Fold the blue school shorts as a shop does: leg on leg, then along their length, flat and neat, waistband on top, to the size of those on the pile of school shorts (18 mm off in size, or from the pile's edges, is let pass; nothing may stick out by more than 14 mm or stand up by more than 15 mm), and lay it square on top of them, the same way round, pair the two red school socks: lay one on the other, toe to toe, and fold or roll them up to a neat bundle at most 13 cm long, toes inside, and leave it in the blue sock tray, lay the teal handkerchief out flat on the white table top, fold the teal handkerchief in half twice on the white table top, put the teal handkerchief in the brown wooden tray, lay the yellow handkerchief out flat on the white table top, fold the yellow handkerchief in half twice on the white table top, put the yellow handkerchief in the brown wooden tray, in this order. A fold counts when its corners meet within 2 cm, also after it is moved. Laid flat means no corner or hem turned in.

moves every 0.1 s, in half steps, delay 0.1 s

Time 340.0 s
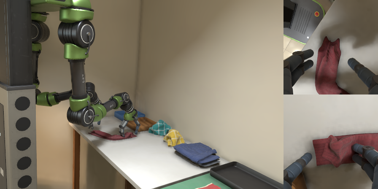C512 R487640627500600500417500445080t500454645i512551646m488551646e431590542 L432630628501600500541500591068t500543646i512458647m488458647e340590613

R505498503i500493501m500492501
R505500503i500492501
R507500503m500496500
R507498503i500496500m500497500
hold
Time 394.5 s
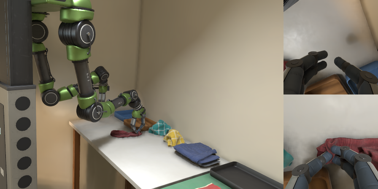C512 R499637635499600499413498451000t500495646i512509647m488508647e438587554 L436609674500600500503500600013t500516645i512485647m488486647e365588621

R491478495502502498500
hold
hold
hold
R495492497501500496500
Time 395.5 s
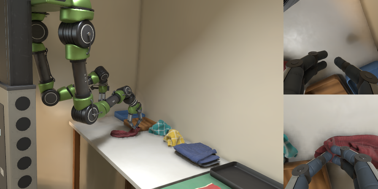C512 R494630633509599505411510455000t500495646i512509647m488508647e434589548 L436609674500600500503500600013t500516645i512485647m488486647e365588621

R468484487511510476500
R468490487511512476500
R467494485511512476500
R468494487511512478500
R470496486507510481500
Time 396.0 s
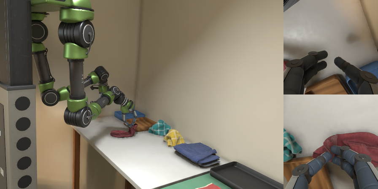C512 R488627631527596511412529464000t500495646i512509647m488508647e428590539 L436609674500600500503500600013t500516645i512485647m488486647e365588621

R476498489506508485500
hold
R493500497
hold
hold
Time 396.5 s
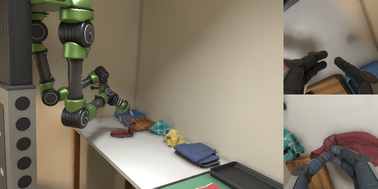C512 R485627629535593513413538469000t500495646i512508647m488508647e426590534 L436609674500600500503500600013t500516645i512485647m488486647e365588621

R491500495501504496500
R483502494503506491500
R470504490504510485500
R464508491505512481500
R460510490507514479500
R460514492507514479500
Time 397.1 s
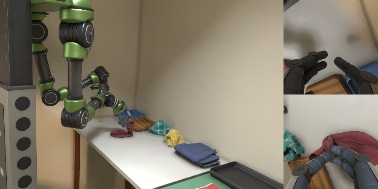C512 R481627628543590512414544474000t500495646i512508647m488508647e426590532 L436609674500600500503500600013t500516645i512485647m488486647e365588621

R462516492507514479500
R465520493505514477500
R465522495505516477500
R467524497503516477500
R471522498503514481500
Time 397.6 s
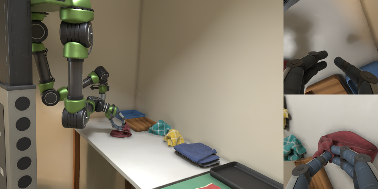C512 R473631627558581511421559485000t500495646i512508647m488508647e426590532 L436609674500600500503500600013t500516645i512485647m488486647e365588621

R478516499502510486500
hold
R494504499
hold
hold
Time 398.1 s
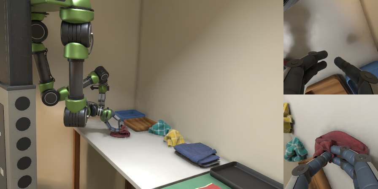C512 R470634627567574508426567491000t500495646i512508647m488508647e426590536 L436609674500600500503500600013t500516645i512485647m488486647e365588621

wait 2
R493498497502502500500
R490498498
R486498498
R486498498500502500500
R485498496
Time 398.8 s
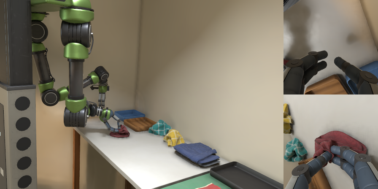C512 R468634627567574508426567492000t500495646i512508647m488508647e426590536 L436609674500600500503500600013t500516645i512485647m488486647e365588621

R485498496
hold
hold
hold
hold
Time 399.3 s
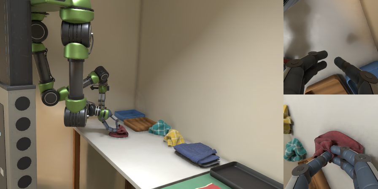C512 R466634626567574507426567492000t500495646i512508647m488508647e426590537 L436609674500600500503500600013t500516645i512485647m488486647e365588621

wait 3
Rt500515492i500489495m500488495
Rt500506495i500495497m500495497
Rt500494498i500504499m500504499
Rt500488500i500508500m500509500
Rt500487501i500509501m500510501
Rt500492501i500506501
Rm500502500
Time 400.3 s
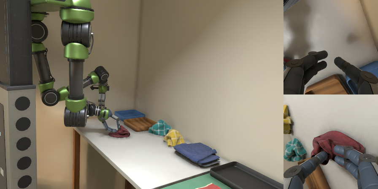C512 R466634626567574507426567492016t500483646i512516646m488516647e426590537 L436609674500600500503500600013t500516645i512485647m488486647e365588621

hold
Rt500501500i500499500
Ri500499500
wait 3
Ri500501500
hold
hold
R494494499
R488490498
R479480497
R477474495
R475468498
